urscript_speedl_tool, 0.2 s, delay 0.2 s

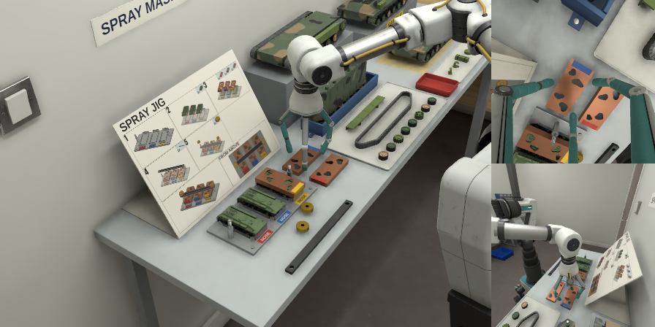R 109 918 1211, 0 100 0, 80 0 -60, 84, tips 0 -48 199, 42 24 200, -42 24 200. Base. Camera 1745, -3 61 79, 100 5 0

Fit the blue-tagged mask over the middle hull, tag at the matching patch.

speedl(in_tool([-0.001, 0.000, 0.006, 0.00, 0.00, 0.00]), a=5)
rq_move(162)
set_thumb([0.000, 0.000, -0.005])
set_index([-0.014, -0.006, -0.007])
set_middle([0.012, -0.007, -0.007])
set_base([0.000, 0.000, 0.00])
